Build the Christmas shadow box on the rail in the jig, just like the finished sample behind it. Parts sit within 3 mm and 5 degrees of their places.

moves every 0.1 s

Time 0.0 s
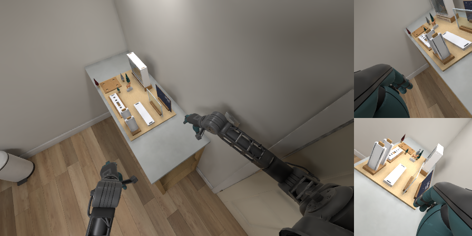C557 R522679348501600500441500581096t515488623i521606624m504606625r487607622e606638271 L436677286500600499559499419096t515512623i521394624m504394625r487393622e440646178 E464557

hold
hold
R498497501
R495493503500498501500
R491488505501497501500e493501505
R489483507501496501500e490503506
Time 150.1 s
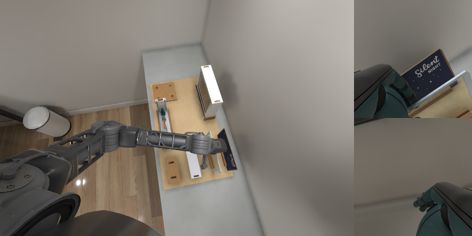C569 R569431238551465579482407469096t515488623i521606624m504606625r487607622e578546247 L544695281498600500402498482015t515468624i521439625m504438625r488439622e431636287 E529568

Lt500497499m500501499
Lt500498500i500504500m500504500r500505500
Lt500497501i500505500m500505500r500506500
Lt500498501i500505500m500504500r500506500
Lt500497500i500505500m500505500r500506500
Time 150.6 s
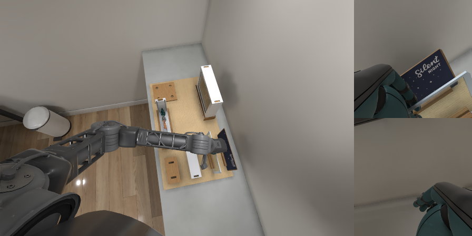C569 R569431238551464579482407469096t515488623i521606624m504606625r487607622e578546247 L544695281499600500402499482005t515464625i521445625m504444625r488445622e431636287 E529568

Lt500495500i500505500m500505500
Li500505500
Lt500499500i500501500m500500499
Lt500495498i500503498m500500499r500502499
Lt501490496i499504497m500501499r500503499
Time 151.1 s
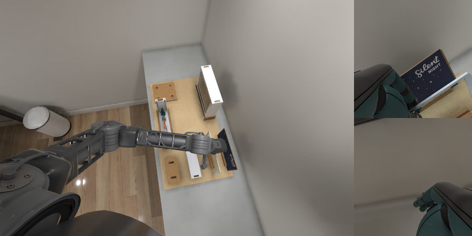C569 R569431238551464579482407469096t515488623i521606624m504606625r487607622e578546247 L544695281499600500402499482001t515463625i521448625m504447625r488448622e431636287 E529568

Lt501489495i499505497m500502499
Lt501489496i499506498m500503499
Lr500503498
hold
hold
Li500505498
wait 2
L501499500
hold
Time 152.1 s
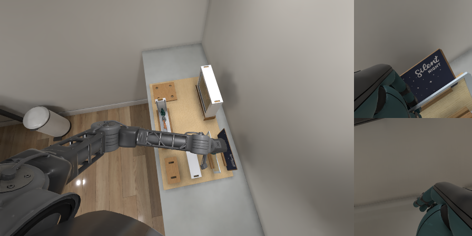C569 R569431238551464579482407469096t515488623i521606624m504606625r487607622e578546247 L544695281499600500402499482000t515462624i521449625m504448625r487448622e431636287 E529568

hold
hold
L500485500t501486495i500507497m501503498
L500469500t501485495
L500455501r501503499e499490514
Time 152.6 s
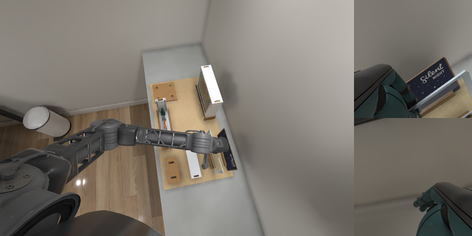C569 R569431238551464579482407469096t515488623i521606624m504606625r487607622e578546247 L545686281499600500402499482000t516461624i522448625m504448624r487449621e431635288 E529568

L499447501500500500500t501485495i499508497m500503499e501488516
L499443501r501501500e504488515
L498444500i499510496e505487515
L493445503
L486448508500501500500
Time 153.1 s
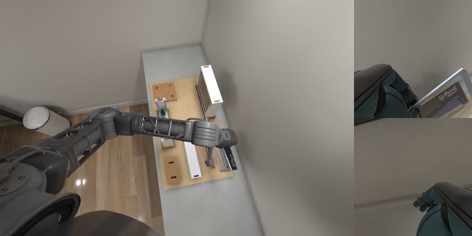C569 R569431238551464579482407469096t515488623i521606624m504606625r487607622e578546247 L543659282499600500402499482000t516461624i522448625m504448625r488449622e432629297 E529568

L474457515
L464467520499502499500
L457478524499502499500
L453487526500502499500
L452493528500502499500
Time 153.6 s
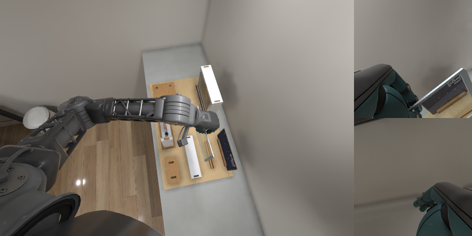C569 R569431238551465579482407469096t515488623i521606624m504606625r487607622e578546247 L521642295502600500401502485000t516461624i522448625m504448625r488449622e413620303 E529568

L451495528500503500500
L451494528499503500500
L451494528499502499500
L451495528500502499500
L451495527500502499500
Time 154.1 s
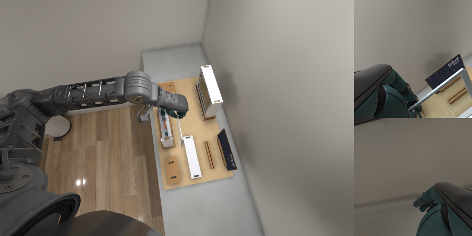C569 R569431238551465579482407469096t515488623i521606624m504606625r487607622e578546247 L495640310503600499401503490000t516461624i522448625m504448625r488449622e383605300 E529568

L452494527500502499500
L453496527500502499500
L460505524499502500500
L469515518499501500500i498510496m500504498r500502499
L483520509
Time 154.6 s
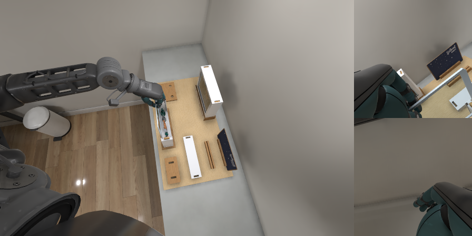C569 R569431238551465579482407469096t515488623i521606624m504606625r487607622e578546247 L474642322505600498400505493000t516461624i522448625m504448624r488449622e365584292 E529568

L494520503
L500513500
hold
hold
hold
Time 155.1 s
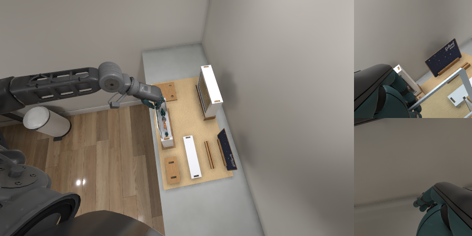C569 R569431238551464579482407469096t515488623i521606624m504606625r487607622e578546247 L474647322505600498400504493000t516461624i521448625m504448624r488450621e365584291 E529568

L501504500
L501507501
L501508501
L501506501500499500500
hold
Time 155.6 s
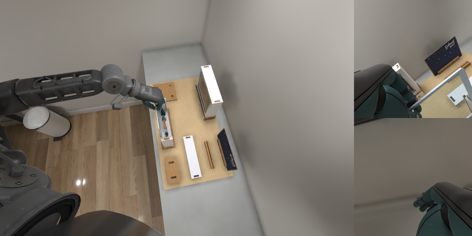C569 R569431238551465579482407469096t515488623i521606624m504606625r487607622e578546247 L474650322505600498400504492000t516461624i521448625m504448624r488450621e366586291 E529568

L500501500
hold
hold
hold
L500500500
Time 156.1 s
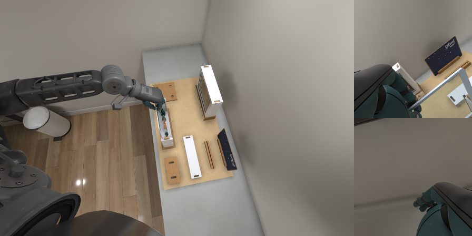C569 R569431238551464579482407469096t515488623i521606624m504606625r487607622e578546247 L474650322505600498400504492000t516461624i521448625m504448624r488450621e366587291 E529568

L500502500
L500503499
L500504499
L500504500
L500505501
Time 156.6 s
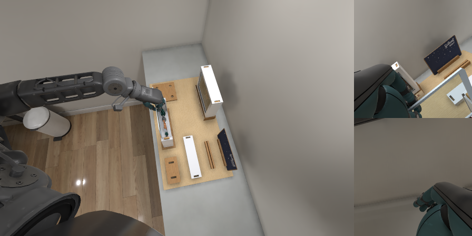C569 R569431238551464579482407469096t515488623i521606624m504606625r487607622e578546247 L474652322505600498400504492000t516461624i521448625m504448624r488450621e366587291 E529568

L500503500
Lt499486495m501504498r500501500
L500500500
hold
hold
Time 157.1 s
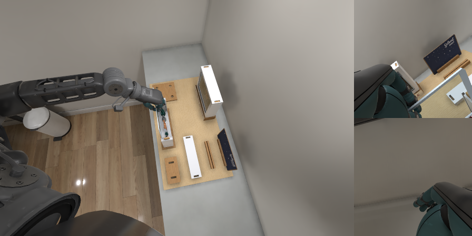C569 R569431238551464579482407469096t515488623i521606624m504606625r487607622e578546247 L474653322505600498400504492000t515461624i521448625m504448624r488449622e366588291 E529568

L500504500t501485495m500503499r500502499
L500514500
L500522499500499499500
L500525499
L500526499
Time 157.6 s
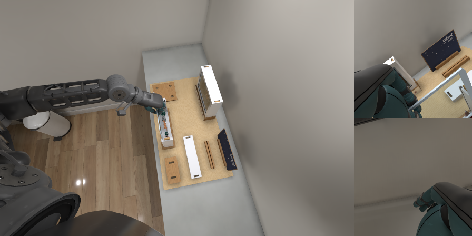C569 R569431238551465579482407469096t515488623i521606624m504606625r487607622e578546247 L474661322505600498401505491000t516461624i521448625m504448625r487450622e367591291 E529568

L501526500
L500526500
L500526500
L500526500
L500526500
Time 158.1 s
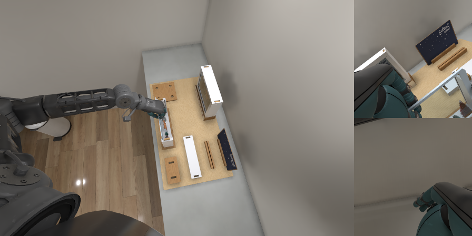C569 R569431238551465579482407469096t515488623i521606624m504606625r487607622e578546247 L474677322505600498401505491000t516461624i521448625m504448625r487450622e369599290 E529568

L500525500
L500525501
L501522500
L501517500
L500510500
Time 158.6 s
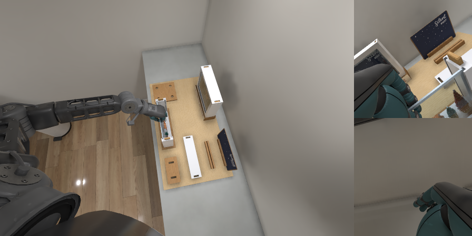C569 R569431238551465579482407469096t515488623i521606624m504606625r487607622e578546247 L474689322505600498401505491000t516461624i521448625m504448625r487450622e373606289 E529568

L500504500
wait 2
Lt501493497i500505498m500502499r500501500
Lt501500500i500500501m500501500r500501500
Lt500502500i500498500m500498500r500498500
Lt500504500i500496500m500495500r500495500
Lt500508500i500488500m500489500r500489500
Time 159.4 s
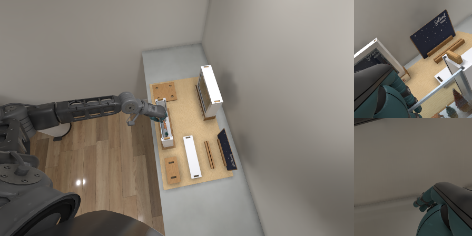C569 R569431238551464579482407469096t515488623i521606624m504606625r487607622e578546247 L474689322505600498401505491002t515464625i521448626m504447625r487448622e373607289 E529568

Lt500509500i500487499r501491499
Lt500505500i500488499r500491500
Lt500501500i500497499
Lt500498500
Lr500499500
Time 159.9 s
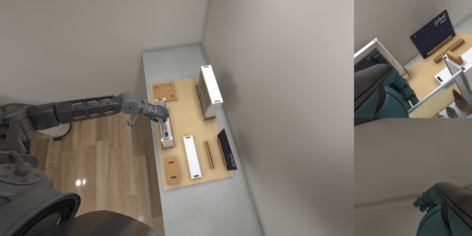C569 R569431238551464579482407469096t515488623i521606624m504606625r487607622e578546247 L474689322505600498401505491019t516471625i521435626m504437625r487436622e373607289 E529568

L499494500t500503500i500497500m500495500r500495500
L499481500
L503472496
L511468488501499501500
L522475478t500501500
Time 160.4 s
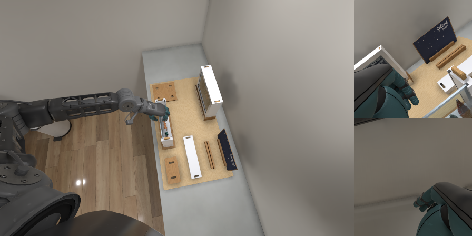C569 R569431238551464579482407469096t515488623i521606624m504606625r487607622e578546247 L476679319505600499401505491026t515474625i521433626m504432625r487431622e371602289 E529568

L531487471500498501500
L538495466500498501500
L542498466500498501500
L544498471500498501500
L546498475500498501500
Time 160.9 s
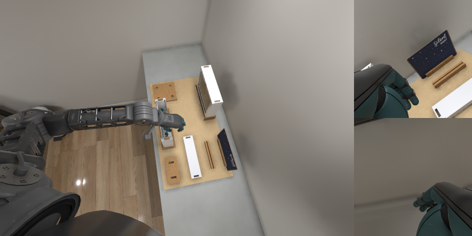C569 R569431238551464579482407469096t515488623i521606624m504606625r487607622e578546247 L496675303503600499401503487027t515474625i521433626m504432625r487431622e382618288 E529568

L548498480
L549499483500499501500
L550499486
L551499488500499501500
L552499489
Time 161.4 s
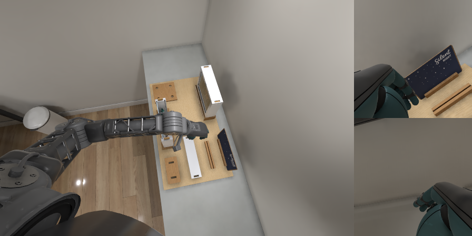C569 R569431238551464579482407469096t515488623i521606624m504606625r487607622e578546247 L522674294501600499401500485027t515474625i521433626m504432625r487431622e408633287 E529568

L552498489501499500500
L551498489501499500500
L550499489500499500500
L551500490500499500500
L551502490
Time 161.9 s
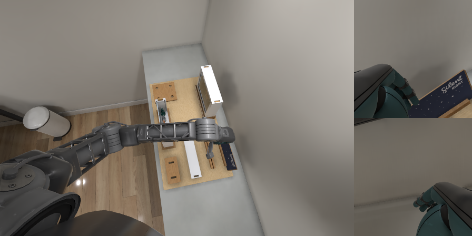C569 R569431238551464579482407469096t515488623i521606624m504606625r487607622e578546247 L547674288500600500401500483027t515474625i521432626m504432625r487431622e437637285 E529568

L543510491501499500500
L530522494
L516528497500499500500
L506525499
L500517500
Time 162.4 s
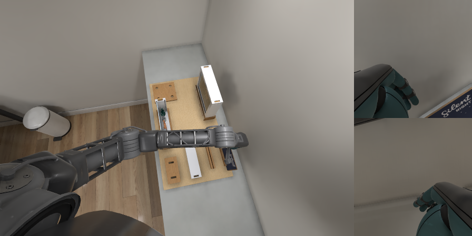C569 R569431238551464579482407469096t515488623i521606624m504606625r487607622e578546247 L564683285499600500402499482027t515474625i521432626m504432625r487431622e451637280 E529568

L499508500
hold
hold
L500510499t500499500i500502500r500503500
L500520499500501500500t500495499i500504499m500501500r500507500
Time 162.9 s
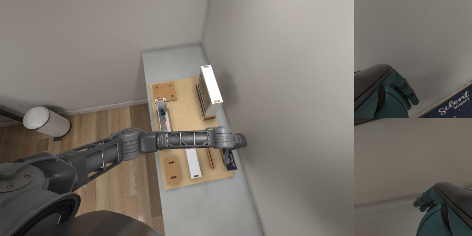C569 R569431238551464579482407469096t515488623i521606624m504606625r487607622e578546247 L564688285499600500402499482027t515474625i521433626m504432625r487432622e450637279 E529568

L499522499t500495500i500506500m500504500r500505500
L499517500t500495500i500506500m500505500r500505500
L500510500m500505500r500503500
L500504500t500497500m500505500
Lt500497499i500503499m500501500
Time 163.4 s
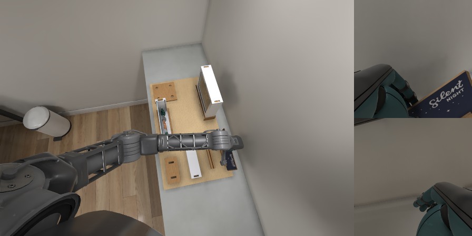C569 R569431238551464579482407469096t515488623i521606624m504606625r487607622e578546247 L564695285499600500402499483014t515468624i521440626m504438625r487439622e451638277 E529568

Lt500496500i500505500m500504500r500505500
Lt500496500i500505500m500505500r500505500
Li500504500r500506500
Lt499496500i500506500m500505500r500506500
Lt499496500m500505500
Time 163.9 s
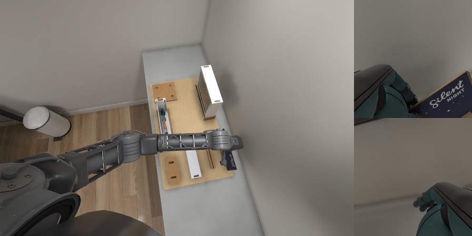C569 R569431238551464579482407469096t515488623i521606624m504606625r487607622e578546247 L564695285499600500402499483004t516464624i521445625m504444625r487445622e451638277 E529568

Lt500496500m500505500
Lt500497499i500503499m500500499
Lt501493497i499505498m500500499r501502499
Lt501488495i499507497m500501498r501503499
hold
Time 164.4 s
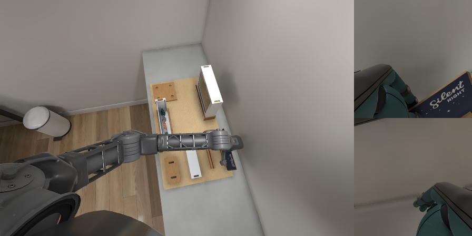C569 R569431238551464579482407469096t515488623i521606624m504606625r487607622e578546247 L564695285499600500402499483000t515462624i521448626m504447624r487448622e451638277 E529568

Lr500502499
Lt501489497
Lr500503499
Lr501502499
hold
L500498500t501487496i499509497m500502500r501503499
L500486500t502485494i499510496m500503499
L500470500e498496509
L500456501t502484494i499511496m501504499e498494513
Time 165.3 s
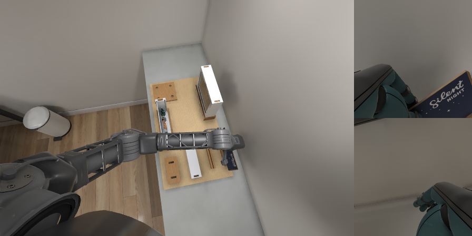C569 R569431238551465579482407469096t515488623i521606624m504606625r487607622e578546247 L564689285499600500402499483000t515461624i521448626m504447624r488448622e450637279 E529568

L498448501e499493513
L493445502e496493513
L484448503e491493514
L472456506500501500500
L461465509
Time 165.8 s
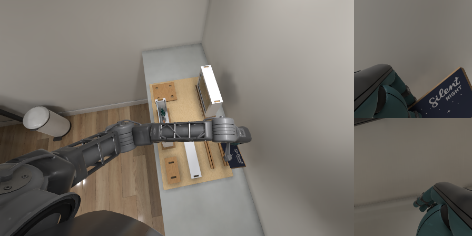C569 R569431238551464579482407469096t515488623i521606624m504606625r487607622e578546247 L557662286500600501401500483000t516461624i520448626m505448625r488449622e445634287 E529568

L453476512499501500500
L449484513499501499500
L446490513500502500500
L445491513500502500500
L446491513
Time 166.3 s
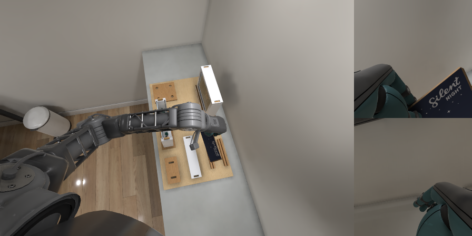C569 R569431238551465579482407469096t515488623i521606624m504606625r487607622e578546247 L533653292501600500401501485000t516461624i520448626m505448625r488449622e420633291 E529568

L446491514499501500500
L448490517499502500500
L450489521500502499500
L453487526500502499500
L456485531500502500500
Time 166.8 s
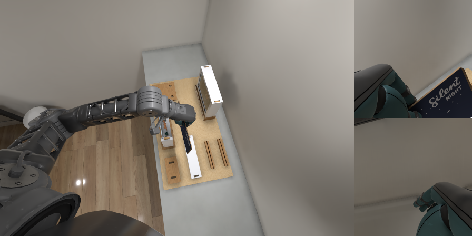C569 R569431238551465579482406469096t515488623i521606624m504606625r487607622e578546247 L502647304503600500401503489000t516461624i520448626m505448625r488449622e390621292 E529568

L462483537500503500500
L466484539499503499500
L472494536499502499500
L478506529500502499500
L489515516
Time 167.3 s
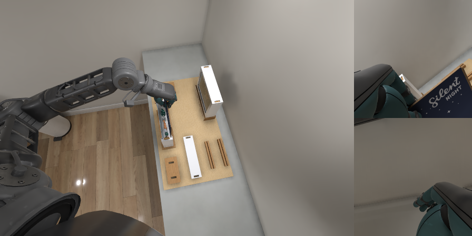C569 R569431238551465579482407469096t515488623i521606624m504606625r487607622e578546247 L486642322505600499400505493000t516461624i520448626m505448625r488449622e376607292 E529568

L496518506
L500513500
L500505500t500485495m500503498
hold
hold
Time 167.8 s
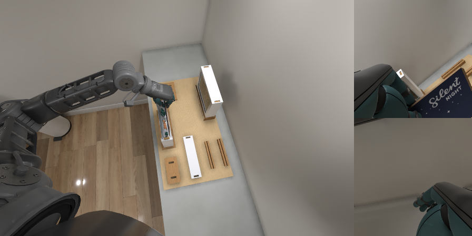C569 R569431238551464579482407469096t515488623i521606624m504606625r487607622e578546247 L485647324505600499400505494000t515461624i520448626m505448625r488449622e376607291 E529568

L501503500
L502506500
L502507500500500499500
L501507501
L501506501
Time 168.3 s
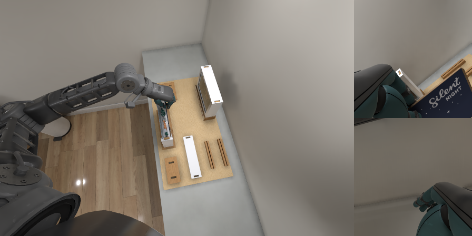C569 R569431238551465579482407469096t515488623i521606624m504606625r487607622e578546247 L485650324506600499400506494000t515461624i520448626m504448625r488449622e376609290 E529568

L501504501501500499500
hold
L500501500
hold
L500500500
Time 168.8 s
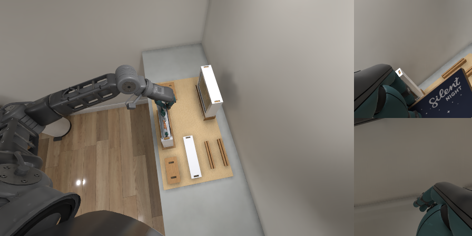C569 R569431238551464579482407469096t515488623i521606624m504606625r487607622e578546247 L486652324507600500400507494000t515461624i520448626m504448625r488449622e376609290 E529568

hold
Lt501485494i500512495r500501500
hold
L500501499
L500502499i499510496r500502499
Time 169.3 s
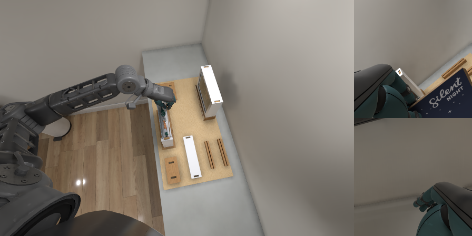C569 R569431238551464579482407469096t515488623i521606624m504606625r487607622e578546247 L486652324507600500400507494000t516461624i522448626m504448625r488449622e376609290 E529568

L500503499
L500504500
L500505500
L500505500
hold
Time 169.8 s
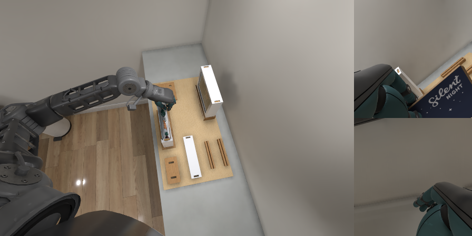C569 R569431238551464579482407469096t515488623i521606624m504606625r487607622e578546247 L486654324507600500400507494000t516461624i522448626m504448625r487449622e376610290 E529568

hold
hold
hold
L500495499
L500490499
L500491500
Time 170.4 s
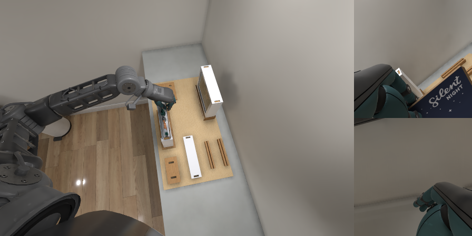C569 R569431238551464579482407469096t515488623i521606624m504606625r487607622e578546247 L486652324507600500400507494000t516461624i522448626m504448625r487449622e376609290 E529568

hold
hold
hold
L499501501501499500500
L500501502503497501500
